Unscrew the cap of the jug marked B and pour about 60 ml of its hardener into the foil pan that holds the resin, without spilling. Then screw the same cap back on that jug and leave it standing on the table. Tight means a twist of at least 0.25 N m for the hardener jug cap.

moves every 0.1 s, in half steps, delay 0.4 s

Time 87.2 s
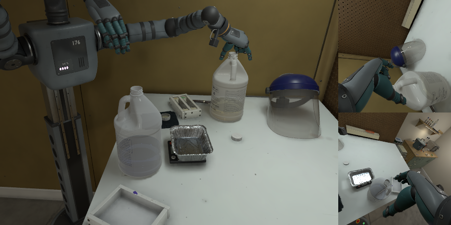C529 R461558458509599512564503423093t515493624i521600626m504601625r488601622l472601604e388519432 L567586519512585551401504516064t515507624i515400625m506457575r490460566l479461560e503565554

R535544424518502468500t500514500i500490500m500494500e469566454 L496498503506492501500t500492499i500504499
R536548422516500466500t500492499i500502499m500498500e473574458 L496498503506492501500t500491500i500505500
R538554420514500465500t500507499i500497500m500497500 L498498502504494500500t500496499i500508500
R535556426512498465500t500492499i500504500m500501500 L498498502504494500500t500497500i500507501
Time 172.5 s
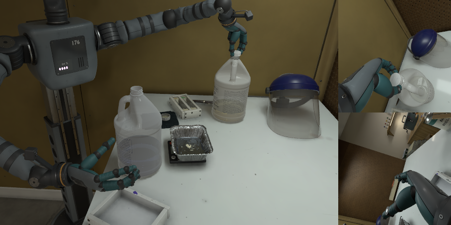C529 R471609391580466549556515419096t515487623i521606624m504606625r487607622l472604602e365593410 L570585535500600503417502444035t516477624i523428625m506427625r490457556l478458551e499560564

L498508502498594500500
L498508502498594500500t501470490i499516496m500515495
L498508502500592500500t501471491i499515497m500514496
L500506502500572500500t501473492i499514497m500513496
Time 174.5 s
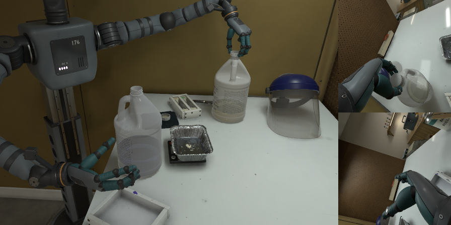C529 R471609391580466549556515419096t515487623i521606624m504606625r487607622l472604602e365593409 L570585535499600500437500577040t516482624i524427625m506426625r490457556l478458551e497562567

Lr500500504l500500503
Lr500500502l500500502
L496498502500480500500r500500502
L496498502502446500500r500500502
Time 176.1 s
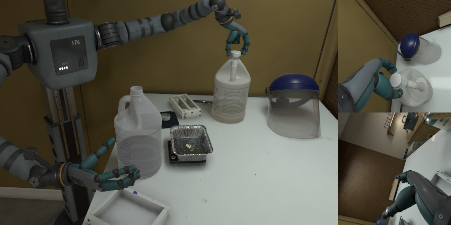C529 R471609391580466549556515419096t515487623i521606624m504606625r487607622l472604602e365593410 L570586535499600499414499449054t514488624i524419625m506419625r490460566l479461560e499561563

Lt501495500i500505500m500504500
Lt501489500i500510500m500509500
L496498500t500488500i500512500m500511500
Lt500492499i499503500m500503500r500500499l500500499
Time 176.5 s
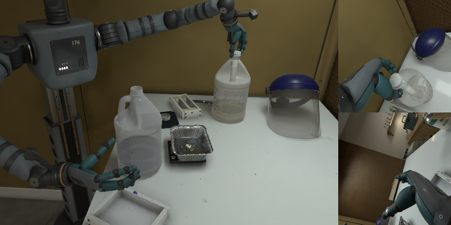C529 R471609391580466549556515419096t515487623i521606624m504606625r487607622l472604602e365593410 L570585535500600500438500422054t514488624i524419625m506419625r490460566l479461560e502558555

Lt501480496i499507499m500507498r500500497l500500498
Lt503466488i498514496m499514494l501500497
L496498502498514500500t504462485i498518495m499517493r500500497
L496498502498550500500t504461484i498521494m499520492r500500497l501499497
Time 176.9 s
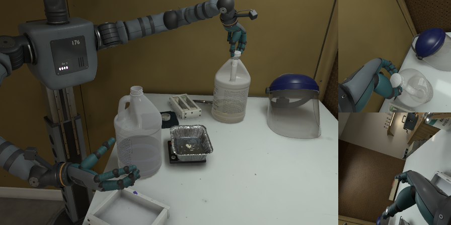C529 R471609391580466549556515419096t515487623i521606624m504606625r487607622l472604602e365593410 L570585535500600500437500422038t515480624i524428625m506427625r490460566l479461560e502558555

L496498502500580500500m500521493r500500497
L496498502498590500500t503463485m500520493r500500497l500500498
L496498500498592500500t502465487i498519495m500518494r500500497l500500498
L498498500500594500500t501469489i498516496m500515495l500500498
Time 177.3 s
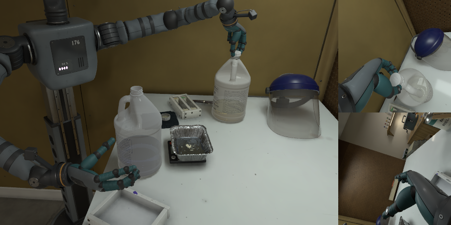C529 R471609391580466549556515419096t515487623i521606624m504606625r487607622l472604602e365593410 L570586535500600500434499425034t516477624i523428625m506427624r490460563l479461557e502558556

L498498500498592500500t501473492i498513497m500513496r500499497l500499498
L496498500498592500500t500477494i498511498m500511497l500499498
L496498500500592498500t501479494
L496498500500592498500t501480495i499510498m500510497r499499499l500499499
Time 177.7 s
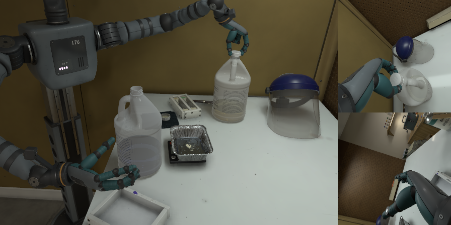C529 R471609391580466549556515419096t515487623i521606624m504606625r487607622l472604602e365593410 L570586535499600500401499490034t516477624i524429625m506428625r490460559l479460554e495565571

L496498498498578498500t500487498i500506499m500506499r500499500
L496498498498542498500t500498500i500501500m500501500r500500501l500500501
Lt500501500i500499500m500499500r500501501l500501501
Li500498500m500498500
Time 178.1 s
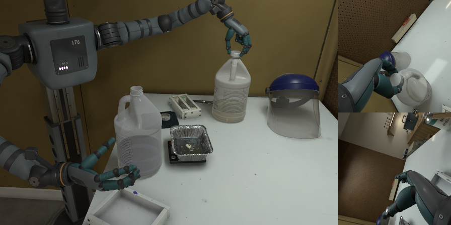C529 R471609392580466549556515419096t515487623i521606624m504606625r487607622l472604602e365593410 L570586536499600500417499556035t515478624i523429625m506428625r490459557l479459552e496564570

Lt500501500i500498500m500498500
Lt500502500i500497500m500497500
Lt500508500i500493500m500492500r500500502l501500502
Lt500508500i500492500m500491500r500500504
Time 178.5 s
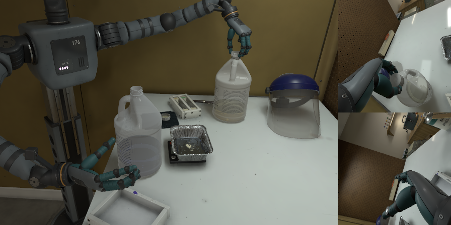C529 R471609391580466549556515419096t515487623i521606624m504606625r487607622l472604602e365593410 L570586535500600500436500577038t515480625i524428625m506427625r490459558l478459552e497563567

Lt500506500i500495500m500495500r500501504l501501505
Lt500502500i500498500m500499500l500501504
L496498502500486500500m500502500r500500502l500501504
L496500502502450500500m500501500r500500502l500500502
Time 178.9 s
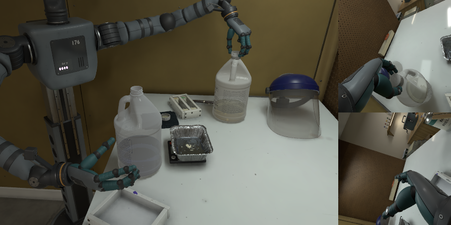C529 R471609391580466549556515419096t515487623i521606624m504606625r487607622l472604602e365593410 L570586535500600500436500577044t515483625i524424625m506423625r490460558l478460553e497563567

L496500500502420500500r500500502l500500502
L496498500500410500500r500500502
L496498500498408500500
L496498500500408500500r500499501
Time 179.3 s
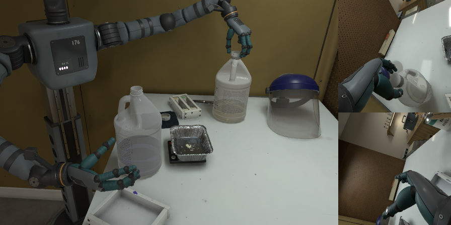C529 R471609391580466549556515419096t515487623i521606624m504606625r487607622l472604602e365593410 L570586535499600500428500570055t515488625i524419625m506418625r490461563l479461558e496564570

L498498498500408500500r500499501e518480466
L498498498500408500500
L496496502500408500500
L496500502500408500500e529466431
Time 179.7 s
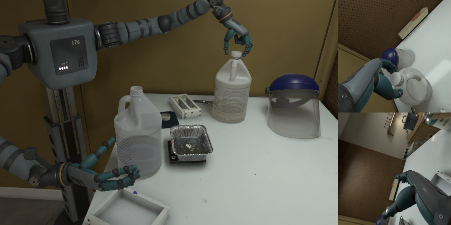C529 R471609391580466549556515419096t515487623i521606624m504606625r487607622l472604602e365593410 L570586536499600500402499517054t515488625i524419625m506418625r490461565l478461559e494566572

L496498500500422500500
L496494500500458498500
hold
hold
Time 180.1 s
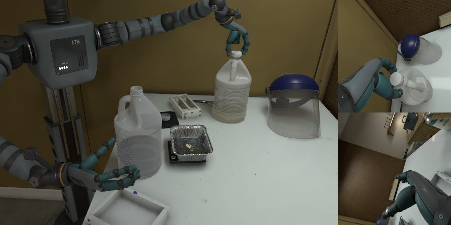C529 R471609391580466549556515419096t515487623i521606624m504606625r487607622l472604602e365593410 L570586535499600499419499442054t515488625i524419625m506418625r490460566l478461559e500559560

Lt500496500i500505500m500504500
Lt500490500i500510500m500510500
Lt500488500i500511500m500512500
Lt500497500i500501500m500501500
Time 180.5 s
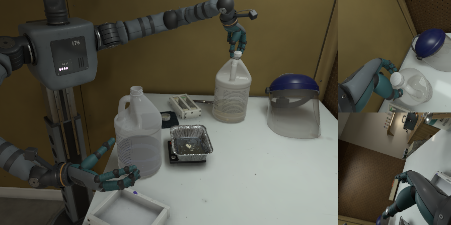C529 R471609391580466549556515419096t515487623i521606624m504606625r487607622l472604602e365593409 L570586535501600500438500422054t515488625i524419625m506418625r490460566l478461559e502557555

Lt501489497i499505498m500503498r500500499l501500499
Lt503475492i498513496m500510495r500500497l501500497
Lt504462485i498520494m500518493
L496498500500500500500t504465487i498520495r500500497
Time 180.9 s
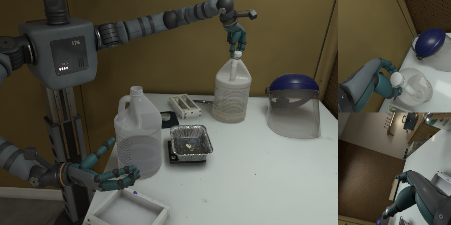C529 R471609391580466549556515419096t515487623i521606624m504606625r487607622l472604602e365593409 L570586535500600500437500422038t515480625i524427626m506427626r490460566l478461559e502557555

L496496502500514500500t505463485i498523494m499520493r500500497l501500498
L496498500500550500500l501499498
L496498500498580500500t504464486m499519494r500500497l500499498
L496498502498592500500t504466488i497521495m500517495r500500497l500500498
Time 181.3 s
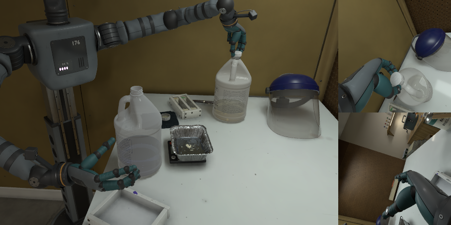C529 R471609391580466549556515419096t515487623i521606624m504606625r487607622l472604602e365593409 L570586535500600500437500422035t514476623i524426625m506427624r490460563l479461557e502557555

L494498501500592500500t503470490i497519496m500515496l500500498
L494498501500592500500t502471490i497518496m500513496r500499497l500500498
L496500500500592500500t501475492i498516496m500512496l500499498
L496500502500592500500t500478494i498514497m501510497
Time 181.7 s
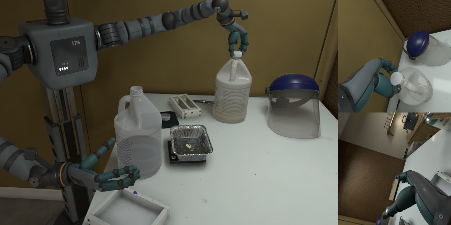C529 R471609391580466549556515419096t515487623i521606624m504606625r487607622l472604602e365593409 L570586535500600499410499456034t516476624i525427625m505428624r490460560l479460555e497562567

L496500502498592500500t500480494r499499499l500499499
L496500502498592500500t500481495i498513497m501509497l500499499
L496498502500578500500t500488498i499508499m500505499r500499500
L496498502500542500500t500498500i500501500m499501500r501500500l500501500
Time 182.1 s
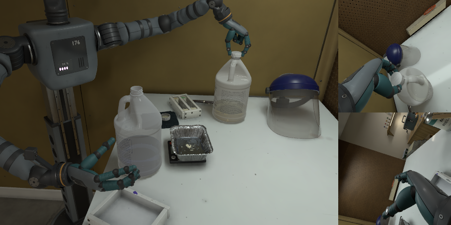C529 R471609391580466549556515419096t515487623i521606624m504606625r487607622l472604602e365593409 L570586535500600500401499516034t516477624i524427625m505428625r491459557l479460552e494565572

Lt500500499i500499500m499499500
Lt500500499i500498500m500498500r500501500
Lt499501500i500498500m500498500
Lt500502500i500498500m500498500
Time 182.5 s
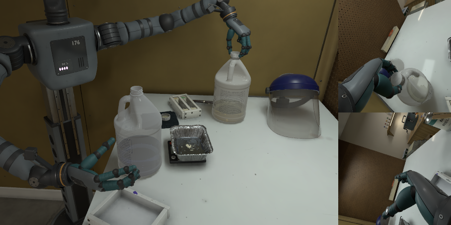C529 R471609391580466549556515419096t515487623i521606624m504606625r487607622l472604602e365593409 L570586535499600500432500573035t516478624i524427625m506428625r490458556l478459551e497563568

Lt499508501i500493500m500493500r500501502l501500502
Lt499508500i500492500m500492500r500501506l501501505
Li500495500m500494500
Li499500500m500498500
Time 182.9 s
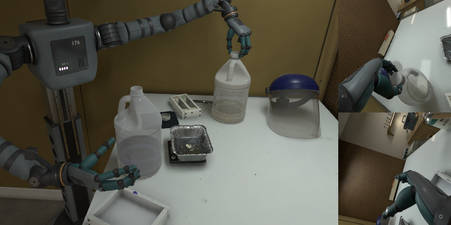C529 R471609392580466549556515419096t515487623i521606624m504606625r487607622l472604602e365593409 L570586535499600500436500577039t516479624i524424626m506426625r491459557l478460551e497563567

L496498500500486500500r500500502l500500502
L496498500500450500500r500500502l500500502
L496500502502420500500
L494498501500408500500r499500502l500500502
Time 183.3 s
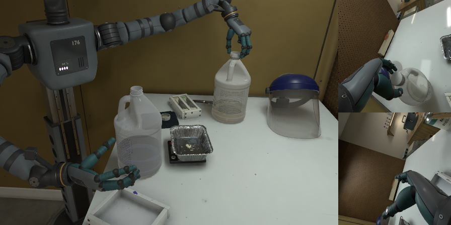C529 R471609391580466549556515419096t515487623i521606624m504606625r487607622l472604602e365593409 L570586535499600500436500577055t515488624i524417626m506418625r491460562l479461556e497562567

L496498500500408500500l500500502
L498500498500408500500r500500502
Re504500500 L498498498500408500500e518478470
L496498500500408500500
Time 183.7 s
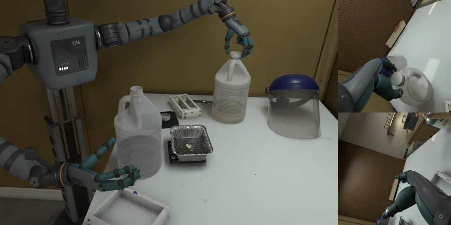C529 R471609392580466549556515419096t515487623i521606624m504606625r487607622l472604602e365593409 L570586536499600501410499543055t515488624i523419626m506418625r491460564l479461558e494566572

L496494502500408498500
L496500502500408500500
L496500500500422500500
L496498500500458500500
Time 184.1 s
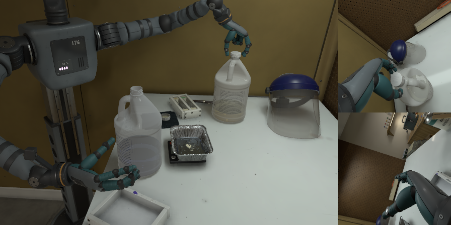C529 R471609391580466549556515419096t515487623i521606624m504606625r487607622l472604602e365593409 L570587535499600500402499482055t515488624i523419626m506418625r490460566l479461560e496564569

hold
hold
Lt500495500i500504499m501504500
Lt500490500i500510499m501510500
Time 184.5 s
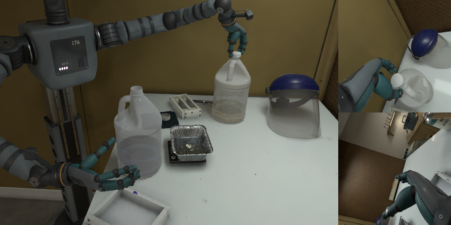C529 R471609391580466549556515419096t515487623i521606624m504606625r487607622l472604602e365593410 L570586535500600499436500423055t515488624i523419626m506418625r490460566l479461560e502558555

Lt500488500i501512500m500512500
Lt500494499i500502500m500502499r500500499l500500499
Lt502482496i499504499m499504498r500500498l500500498
Lt503468490i498511496m500510495r500500497l501500497
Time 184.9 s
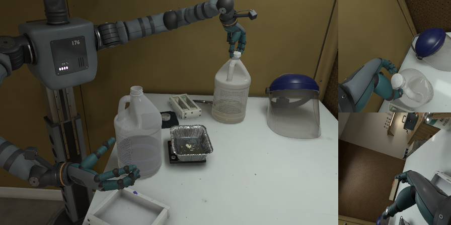C529 R471609392580466549556515419096t515487623i521606624m504606625r487607622l472604602e365593409 L570586535500600499437499422053t515487624i523419626m506419625r490460566l479461560e502558556

L498500502500514500500t504463487i498517496m499515495r500500497
L498500502500550500500t504466488i499518496r500500497l501499497
L498500502500580500500t504463486i498522494m499518494r500500497
L498500502498592500500t504462485i498523494m500518494r500500497l500500498
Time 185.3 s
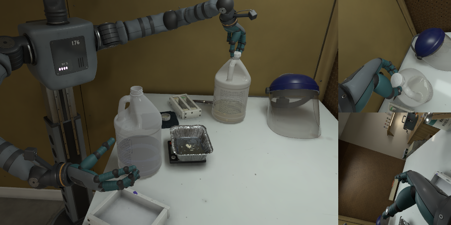C529 R471609391580466549556515419096t515487623i521606624m504606625r487607622l472604602e365593410 L570586535500600499437499422036t515478623i523426625m506427624r491460565l478461558e502558555

L496500500498594500500t504463485i498522494r500500497l500500498
L496498498500592500500t503464487i499521495m501516495l500500498
L494500497500592500500t503467488i499519495m500515495r499499497l500499498
L494500497498592500500t503469490i498518496m500514496l500499498
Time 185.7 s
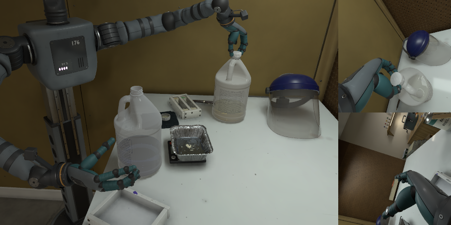C529 R471609392580466550557515419096t515487623i521606624m504606625r487607622l472604602e365593409 L570586536499600500410499456034t515477624i523427625m505429624r491460561l479460555e498563566

L494500499498578500500t503472491i498516496m500513496
L496500502500542498500t503475493i498515497m500511497r500499499
Lt502477494i498514497m500511497r500498499l500499499
L494498501t502478494m499510497
